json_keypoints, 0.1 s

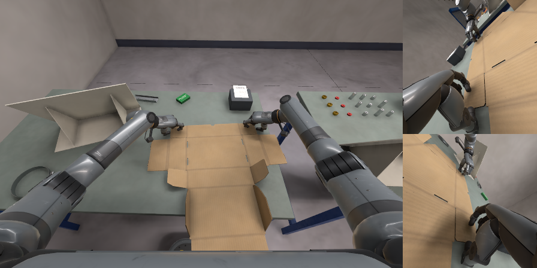R 678 -270 4, 22 12 -97, 36 91 20, 21, tips 16 21 107, 26 72 109, 6 44 75, -13 40 67. L 655 144 4, 23 -10 -97, -44 87 -20, 21, tips 16 -21 107, 26 -72 109, 6 -44 75, -13 -40 67. Base. Head 0 52. Camera 122 1 660, 62 0 -79, 0 -100 0
{"right": {"points": [651.9, -285.4, 120.5, 670.7, -289.3, 0.3, 685.5, -251.7, 8.4], "thumb": [16.3, 20.5, 106.8], "index": [26.3, 72.3, 109.0], "middle": [5.6, 44.2, 75.4], "ring": [-13.1, 40.3, 66.6]}, "left": {"points": [627.4, 156.6, 120.3, 646.0, 161.9, 0.2, 663.9, 126.4, 8.3], "thumb": [16.1, -20.9, 106.8], "index": [26.3, -71.9, 109.2], "middle": [5.6, -44.2, 75.4], "ring": [-13.1, -40.3, 66.7]}, "base": [0.0, 0.0, 0.000], "head": [-0.001, 0.908]}

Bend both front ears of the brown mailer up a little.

{"right": {"points": [651.3, -274.9, 116.4, 669.6, -278.8, -3.9, 684.5, -240.9, 4.3], "thumb": [17.8, 19.9, 108.0], "index": [26.0, 72.3, 109.3], "middle": [5.6, 44.1, 75.4], "ring": [-13.1, 40.5, 66.9]}, "left": {"points": [628.8, 146.4, 117.4, 646.8, 151.8, -3.0, 665.1, 115.7, 5.3], "thumb": [16.8, -20.7, 107.8], "index": [26.1, -72.5, 108.7], "middle": [5.6, -44.1, 75.4], "ring": [-13.1, -40.6, 66.7]}}
